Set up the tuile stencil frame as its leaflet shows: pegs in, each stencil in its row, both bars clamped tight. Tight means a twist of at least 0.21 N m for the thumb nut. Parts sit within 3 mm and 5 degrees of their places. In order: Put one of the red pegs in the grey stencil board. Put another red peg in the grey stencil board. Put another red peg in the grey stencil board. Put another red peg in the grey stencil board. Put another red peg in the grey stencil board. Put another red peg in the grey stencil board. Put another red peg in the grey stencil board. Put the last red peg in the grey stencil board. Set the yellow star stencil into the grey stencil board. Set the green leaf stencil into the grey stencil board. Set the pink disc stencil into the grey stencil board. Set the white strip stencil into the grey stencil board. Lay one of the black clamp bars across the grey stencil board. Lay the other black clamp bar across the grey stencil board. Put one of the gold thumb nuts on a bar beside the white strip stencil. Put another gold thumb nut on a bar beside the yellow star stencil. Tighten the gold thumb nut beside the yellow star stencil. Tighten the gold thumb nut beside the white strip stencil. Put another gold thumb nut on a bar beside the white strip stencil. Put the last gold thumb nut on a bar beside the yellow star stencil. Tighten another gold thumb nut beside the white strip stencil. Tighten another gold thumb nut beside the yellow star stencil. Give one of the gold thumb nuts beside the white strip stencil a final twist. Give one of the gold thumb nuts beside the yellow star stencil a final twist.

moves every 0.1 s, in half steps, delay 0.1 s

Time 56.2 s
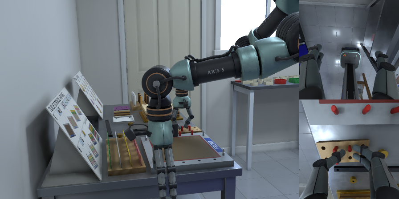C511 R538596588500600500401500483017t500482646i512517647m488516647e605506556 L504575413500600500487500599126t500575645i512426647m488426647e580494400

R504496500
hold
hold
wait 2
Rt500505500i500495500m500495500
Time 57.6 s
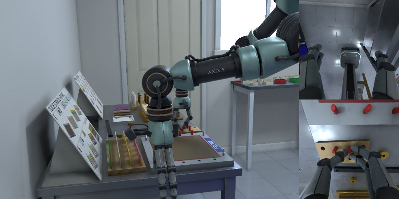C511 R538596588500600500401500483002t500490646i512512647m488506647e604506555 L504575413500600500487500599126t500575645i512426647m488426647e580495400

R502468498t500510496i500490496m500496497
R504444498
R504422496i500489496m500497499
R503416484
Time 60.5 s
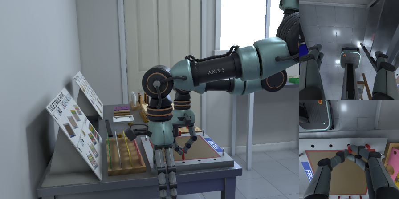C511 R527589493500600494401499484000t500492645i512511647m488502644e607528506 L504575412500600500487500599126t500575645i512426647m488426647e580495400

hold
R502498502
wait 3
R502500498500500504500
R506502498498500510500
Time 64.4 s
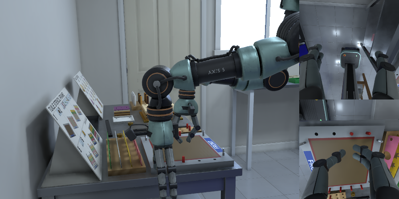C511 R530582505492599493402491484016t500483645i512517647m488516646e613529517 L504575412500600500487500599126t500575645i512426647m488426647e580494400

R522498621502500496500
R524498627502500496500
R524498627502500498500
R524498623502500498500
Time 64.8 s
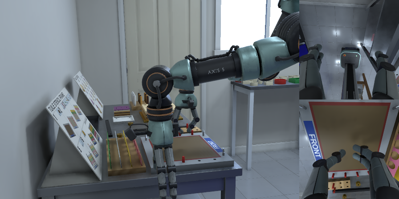C511 R534582531495600495402494484016t500483645i512517647m488516646e616522539 L504575413500600500487500599126t500575645i512426647m488426647e580494400

R522496623504500498500
R522496625504500496500
R524498621
R524496623502500498500
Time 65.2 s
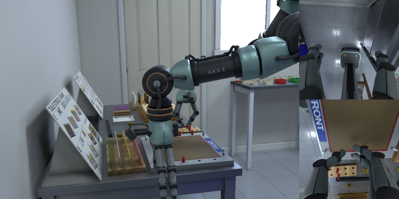C511 R538581557497600497401497484016t500483645i512517647m488516646e619509557 L504575413500600500487500599126t500575645i512426647m488426647e580494400

R524496621504500498500
R524496621504500498500
R524498619504498498500
R520496607504498498500
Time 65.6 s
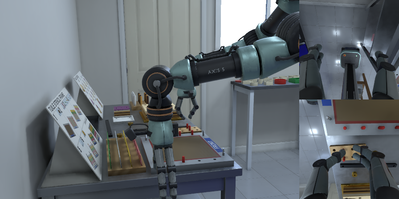C511 R543581583499600498401498484016t500483645i512517647m488516646e618499567 L504575413500600500487500599126t500575645i512426647m488426647e580494400

R515496583
R512496550502500498500
R507496522
R504496504
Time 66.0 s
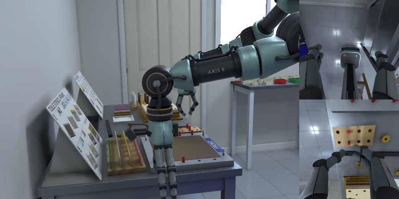C511 R546581599500600499401500483016t500483645i512517647m488516646e615496568 L504575413500600500487500599126t500575645i512426647m488426647e580494400

hold
hold
hold
hold
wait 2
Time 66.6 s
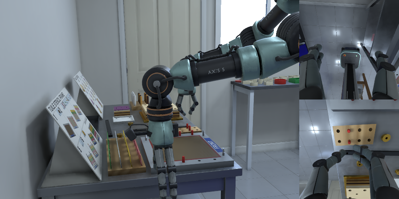C511 R546581599500600500401500483016t500483645i512517647m488516646e614496568 L504575413500600500487500599126t500575645i512426647m488426647e580495400

R504510496
R504526496
R504548498
R502558498
R504556494
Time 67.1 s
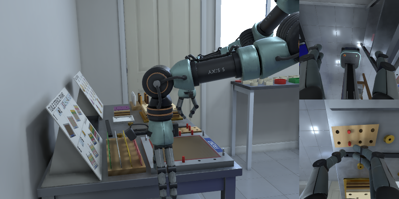C511 R546587599500600500401500483016t500483645i512517647m488516646e612499565 L504575413500600500487500599126t500575645i512426647m488426647e580494400

R502536496
R504518498
hold
hold
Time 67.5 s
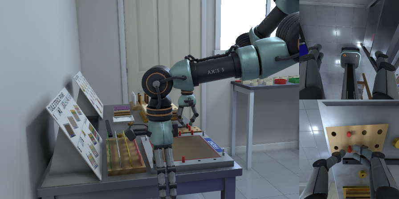C511 R546596599500600499402500483016t500483645i512517647m488516646e607503560 L504575413500600500487500599126t500575645i512426647m488426647e580495400

hold
R502496498
hold
Rt500505500i500494499m500495500
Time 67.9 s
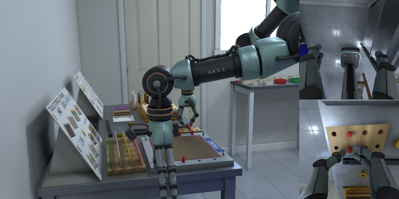C511 R546596599500600500402500483016t500483645i512517647m488516646e607503559 L504575413500600500487500599126t500575645i512426647m488426647e580495400

R502496498
Ri500494499
Rt500505500i500495500m500495500
Rt500505500i500496500m500495500
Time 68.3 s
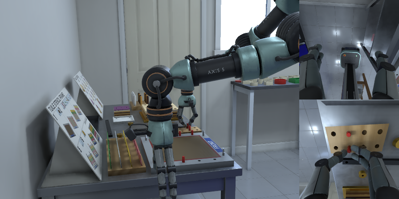C511 R546596599500600500401500483007t500487645i512512646m488512647e606503559 L504575413500600500487500599126t500575645i512426647m488426647e580494400

Rt500499500i500501500m500495500
Rt500499500m500495500
Rt500504498i500496498m500499499
R502486500t500508497i500493498m500497498
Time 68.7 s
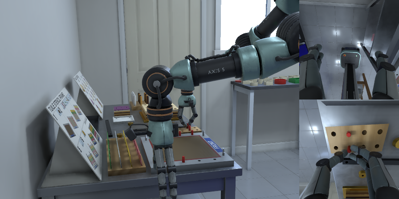C511 R546596599500600500401500483004t500488646i512512647m488507647e606503559 L504575413500600500487500599126t500575645i512426647m488426647e580495400

R502466500t500511496i500491497m500496497
R504438498i500491497m500496498
R504416494i500490496
R503414480t500506497i500489496
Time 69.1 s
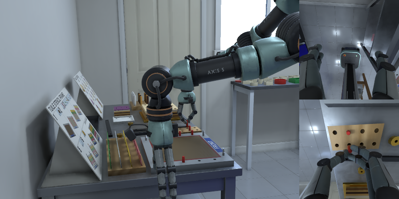C511 R546590599500600500401500483000t500492645i512511647m488503644e611501563 L504575413500600500487500599126t500575645i512426647m488426647e580495400

R501432458
R501458426498502502500
R501480398496502502500
R500492376496500504500
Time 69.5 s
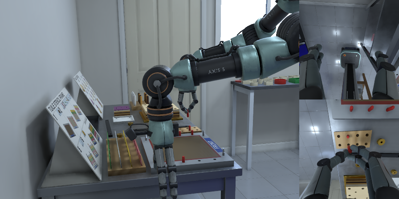C511 R545576591499600500401499483000t500492645i512511647m488503644e619492571 L504575413500600500487500599126t500575645i512426647m488426647e580494400

R498496368496500504500
R499498364t500504499i500492497m500501501
R499498362496500502500t500503499m500502501
R499498366496500504500t500501500i500493498m500503501
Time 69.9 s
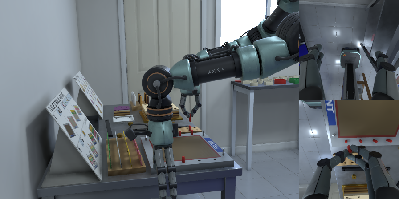C511 R545576564497600498401497483000t500492645i512511647m488503644e623497569 L504575412500600500487500599126t500575645i512426647m488426647e580494400

R499498366496500504500t500502499
R499498364496500504500
R497496364496500502500i500494498
R497498362496500502500
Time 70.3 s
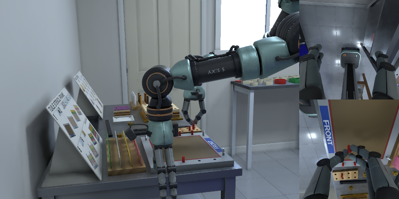C511 R544576536495600496402494484001t500490645i512510647m488506645e625513555 L504575413500600500487500599126t500575645i512426647m488426647e580494400

R497498362496500504500
R498500372
R500502390498500502500
R501518414
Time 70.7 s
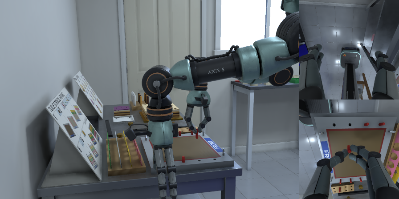C511 R542576508493600493402492484001t500490645i512510647m488506645e625528528 L504575412500600500487500599126t500575645i512426647m488426647e580494400

R502542446
R501556472500500502500
R500556490
R502540498t500505499i500494497m500499500
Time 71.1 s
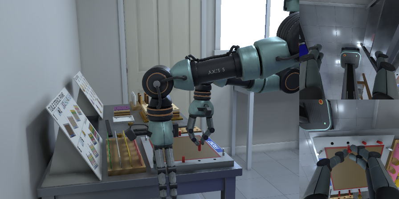C511 R542584495492599493402491484001t500490645i512510647m488506645e625531511 L504575412500600500487500599126t500575645i512426647m488426647e580494400

hold
R504502500t500504498
Ri500493497
hold
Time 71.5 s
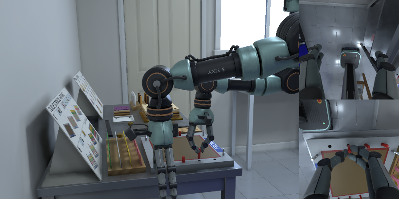C511 R542589495492599493402491484000t500491646i512510647m488505645e626531511 L504575413500600500487500599126t500575645i512426647m488426647e580494400

R502500500504500498500t500503499i500494498
R500504500510500492500
R500508498510500492500
R500508496m500501500 L504498498
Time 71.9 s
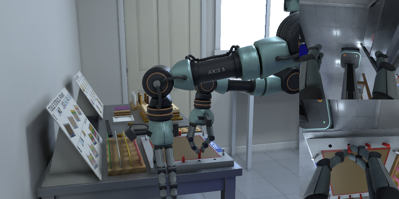C511 R542590496494600496402493484000t500490645i512510647m488505645e625531509 L504575413500600500487500599126t500575645i512426647m488426647e580494400

R502510498502500498500
R502510500
R502510500
R502510500
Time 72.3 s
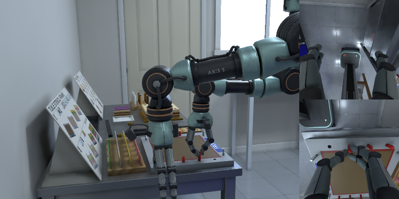C511 R542592495496600498401496484001t500490646i512510647m488506645e623531507 L504575412500600500487500599126t500575645i512426647m488426647e580495400

R502510498
R502510498
R502510498
R502508500
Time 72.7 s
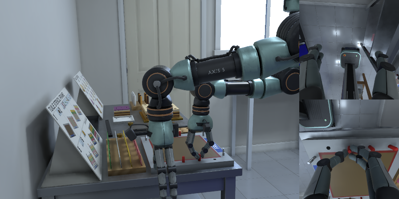C511 R542595495496600498401496484001t500490646i512510647m488506645e623531507 L504575413500600500487500599126t500575645i512426647m488426647e580495400

hold
Ri500493497m500499499
Rt500505498m500498499
Rt500506498i500492497
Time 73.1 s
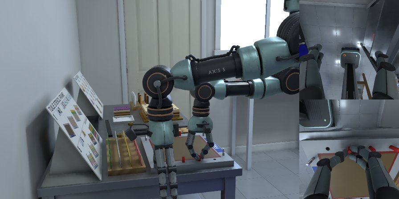C511 R542596495496600498401496484000t500490646i512510647m488506645e623531507 L504575412500600500487500599126t500575645i512426647m488426647e580494400

Rt500504498i500495498
Rt500501500i500499500m500500501
Rt500498500i500501500m500502500
Rt500497500i500502500m500504500
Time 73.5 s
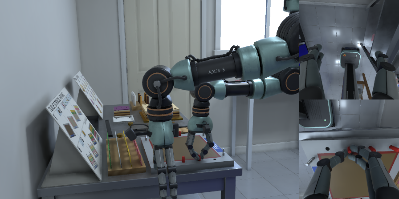C511 R542596495496600498401496484000t500490645i512510647m488504645e623531507 L504575412500600500487500599126t500575645i512426647m488426647e580494400

Rt500496500i500503500m500505500
Rt500494500i500505500m500507501
Rm500508501
hold
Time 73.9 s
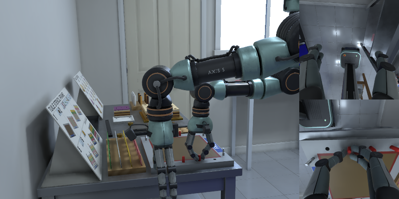C511 R542596495496600498401496484008t500486646i512513647m488509645e623531507 L504575412500600500487500599126t500575645i512426647m488426647e580495400

Rm500504501
Rm500503501
R502492498
R502476498
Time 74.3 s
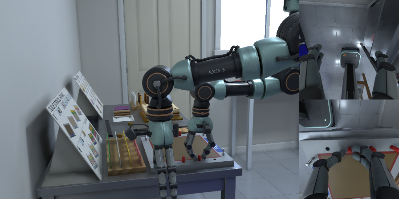C511 R542596495496600498401496484016t500483646i512516647m488516646e623531507 L504575412500600500487500599126t500575645i512426647m488426647e580495400

R502456502
R504440510
R503436526
R504452550
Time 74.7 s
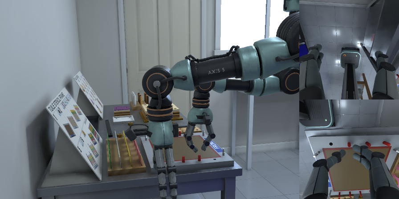C511 R542586497496600498401496484016t500483646i512516647m488516646e624531508 L504575412500600500487500599126t500575645i512426647m488426647e580495400

R507472576
R509488600500500498500
R508496616
R508498624502500498500
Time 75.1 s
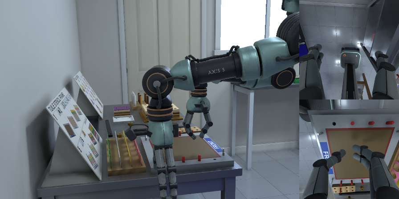C511 R543581514497600499401496484016t500483646i512516647m488516646e624528525 L504575412500600500487500599126t500575645i512426647m488426647e580495400

R510498630
R510498626500500498500
R512498626
R510496624
